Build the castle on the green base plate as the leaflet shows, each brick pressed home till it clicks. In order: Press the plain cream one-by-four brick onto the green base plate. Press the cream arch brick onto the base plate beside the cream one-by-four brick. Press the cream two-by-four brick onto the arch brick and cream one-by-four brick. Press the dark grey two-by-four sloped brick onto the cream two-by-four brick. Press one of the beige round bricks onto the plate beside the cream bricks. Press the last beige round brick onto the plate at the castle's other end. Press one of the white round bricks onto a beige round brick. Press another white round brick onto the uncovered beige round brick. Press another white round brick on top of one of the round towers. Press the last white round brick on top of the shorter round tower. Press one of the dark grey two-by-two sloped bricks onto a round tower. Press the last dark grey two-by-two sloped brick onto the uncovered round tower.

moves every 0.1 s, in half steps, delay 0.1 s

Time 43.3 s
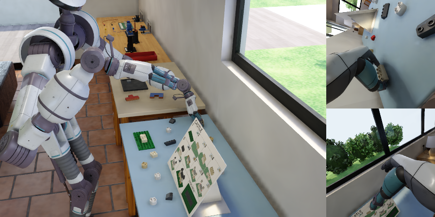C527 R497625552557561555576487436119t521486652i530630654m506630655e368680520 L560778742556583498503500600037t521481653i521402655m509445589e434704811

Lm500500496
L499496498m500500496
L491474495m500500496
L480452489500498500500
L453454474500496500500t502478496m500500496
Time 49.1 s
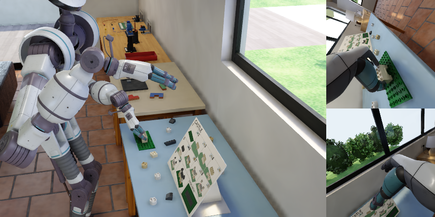C527 R496625552557561555576486436119t521486652i530630654m506630655e368680520 L470771694555582515474500597036t519480652i521403654m509444578e364726797

L502508499t501491499i501509499
L502506499t500501500i500500501
Li500499500
L501504502
L501500502t501500500i500500499
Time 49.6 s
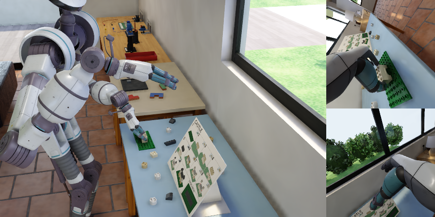C527 R496625552557561555576487436119t521486652i530630654m506630655e368680520 L470772694554583515474499597040t519483652i521401655m509444578e364726797

L500498500t500502500i500498500
L500492500t501507500i501494500m500501504
L500468500500502500500t501511500i500490500m500502508
L504446500500506500500t501511500i500489500m500502509
L517448500501516502500t501510500i500490500m500500509
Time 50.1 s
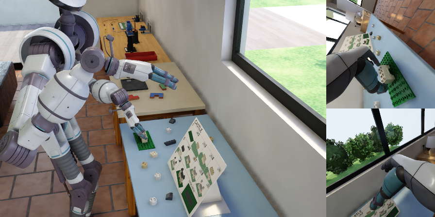C527 R496625552557561555576486436119t521486652i530630654m506630655e368680520 L471767694555582514476499597051t520491653i521393654m509446584e365726798

L528466499501528502500t501509501i500490500m500499506
L535484501501536502500t501508501i500492500m500499504
L538500502499538503500i500496500m500500502
L538506502499538503500e607442556
L538510502500538504500m500500501e602444545
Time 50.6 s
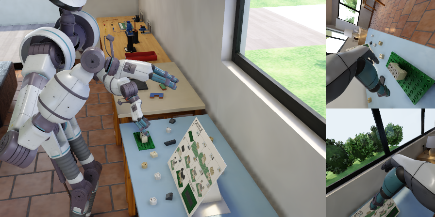C527 R497625552557561555576487436119t521486652i530630654m506630655e368680520 L479760693556583499504499600070t521503653i521380654m509446592e390716813

L538510502500538504500
L538512502500538504500
L539510501499538503500
L539510501499538503500
L539510501500536504500
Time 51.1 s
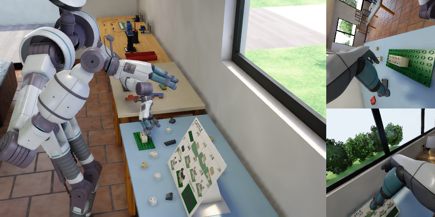C527 R497625552557561555576487436119t521486652i530630654m506630655e368680520 L488763692551584480538499592070t521504654i521381655m509446593e415703821

L539510501502536504500
L540508499501538502500
L540508499501538502500
L540510499502538504500
L540508497502536504500
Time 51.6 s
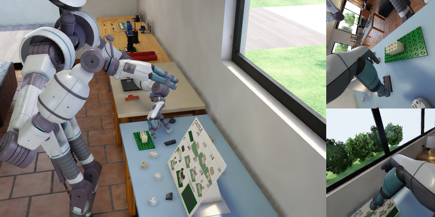C527 R496625552557561555576487436119t521486652i530630654m506630655e368680520 L498765691539585464568499574070t521504654i521381655m509446593e431699817

L540508497503536501500
L538508498503536501500
L532508498503528501500
L523506497503520501500
L510504498503512501500
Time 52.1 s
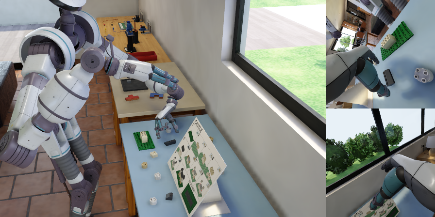C527 R497625551557561555576487436119t521486652i530630654m506630655e368680520 L507767690526585455587500549070t521504654i521381655m509446593e444702806

hold
hold
hold
L504516498500498500500i500502500
L507532495500496500500t500496500i500505500
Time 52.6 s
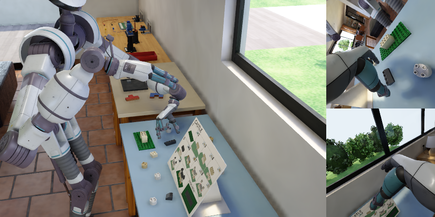C527 R496625552557561555576486436119t521486652i530630654m506630655e368680520 L508767690524586455589500546070t521504654i521381655m509446593e447702804

L506542493t500493500i500508500
L506540493t500490500i500510500
L504530494t500490500i500511500
L503516497t499490500i500511500
L502506499t499490500i500511500
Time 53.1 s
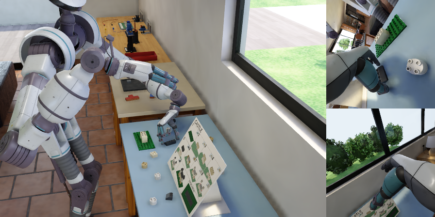C527 R497625552557561555576487436119t521486652i530630654m506630655e368680520 L509777688524586455588500548054t522494654i521393655m509446593e446706800

Lt500491500i501510500
Lt500491500i500505500
Lt500503500i500501500
Lt501496499i501508499m500500498
Lt501487498i502517498m500501496
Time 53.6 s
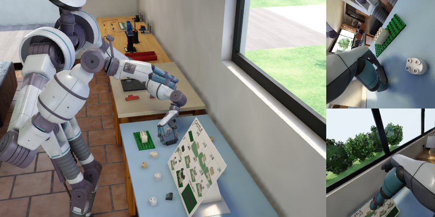C527 R496625552557561555576487436119t521486652i530630654m506630655e368680520 L510777688524586455588500548041t521485654i521403655m509446593e446706799

Lt502479497i503520496
Li502519497m500500496
L497496499499498498500t501477497i503522496m500500496
L491474499499494498500m500500496
L484454502500486500500m500500496
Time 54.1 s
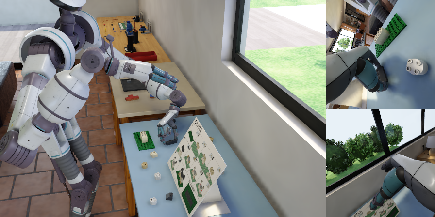C527 R497625551557561555576487436119t521486652i530630654m506630655e368680520 L509777688526586455587500549038t521484653i522406654m509446586e446706800

L474452504500476500500m500500496
L462466502500468500500
L458478504500464500500m500500496
L460484503498464501500
L460488503497464499500
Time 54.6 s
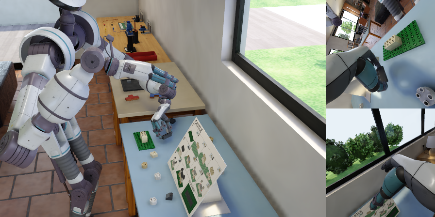C527 R496625552557561555576487436119t521486652i530630654m506630655e368680520 L501767689536586464571499570038t521484653i522406654m509446581e438702810

L460490503497464499500m500498499
L460488503498466501500
L460488501500466500500
L460488501499464498500
L460490501499464498500
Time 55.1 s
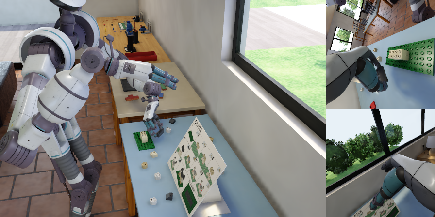C527 R496625552557561555576487436119t521486652i530630654m506630655e368680520 L491764691546586478544499590038t521484653i522406654m509444579e425700819

L460490501500464500500
L461488501500464500500
L461488501500464500500
L464490502499464498500
L464490502499464498500
